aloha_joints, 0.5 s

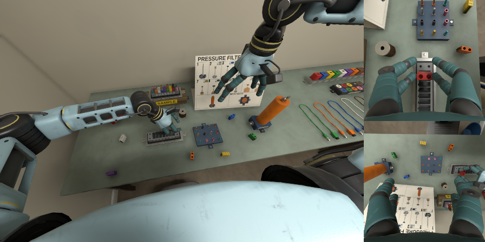R joints -15 127 31 123 -54 81 135, 372 -251 329, 0 0 -100, 0 100 0, 112, tips 19 -66 131, 19 66 131, -19 66 131, -19 -66 131. L joints 75 31 -96 105 -97 53 -109, 410 -36 100, -1 -48 -88, -100 2 0, 28, tips 19 22 131, 19 -22 131, -19 -25 131, -19 24 131. Torso joints 792. Base. Head -11 58. Camera 121 -14 617, 52 -10 -85, -19 -98 0
[1.306, 0.543, -1.671, 1.831, -1.698, 0.923, -1.906, 0.25, 0.019, 0.022, 0.131, 0.019, -0.022, 0.131, -0.019, -0.025, 0.131, -0.019, 0.024, 0.131, -0.261, 2.208, 0.545, 2.147, -0.942, 1.410, 2.355, 1.00, 0.019, -0.066, 0.131, 0.019, 0.066, 0.131, -0.019, 0.066, 0.131, -0.019, -0.066, 0.131, 0.792, 0.000, 0.000, 0.000, -0.190, 1.016]

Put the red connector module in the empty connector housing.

[1.354, 0.438, -1.770, 1.892, -1.999, 1.008, -1.644, 0.25, 0.019, 0.022, 0.131, 0.019, -0.022, 0.131, -0.019, -0.012, 0.128, -0.019, 0.013, 0.128, -0.261, 2.208, 0.545, 2.147, -0.942, 1.410, 2.355, 1.00, 0.019, -0.066, 0.131, 0.019, 0.066, 0.131, -0.019, 0.066, 0.131, -0.019, -0.066, 0.131, 0.792, 0.000, 0.000, 0.000, -0.190, 1.016]
